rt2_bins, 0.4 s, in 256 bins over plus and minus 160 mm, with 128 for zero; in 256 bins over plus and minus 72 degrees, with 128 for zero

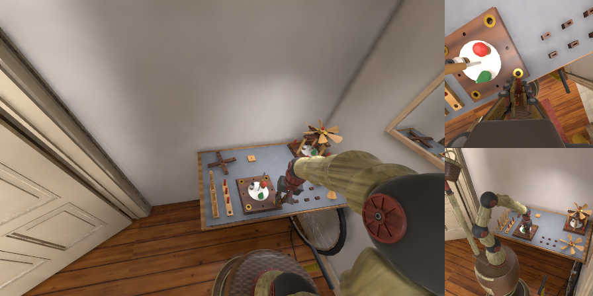R 387 -91 102, 0 0 -100, -26 -97 0, 12. Base. Camera 55 192 825, 69 1 -72, 2 -100 0

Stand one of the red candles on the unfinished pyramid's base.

0 132 127 126 128 128 128 254 128 128 128
